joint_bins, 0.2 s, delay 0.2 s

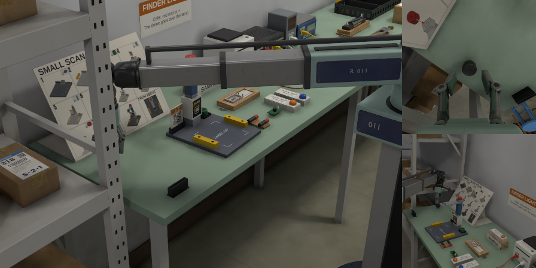R joints 51 87 198 197 0 -87 85, 585 -666 73, 0 0 -100, -70 72 0, 54. Torso joints 654. Base. Camera 1519 478 926, -66 -57 -49, -64 76 -1

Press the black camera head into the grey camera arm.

128 124 128 128 128 132 128 143 128 128 128 128
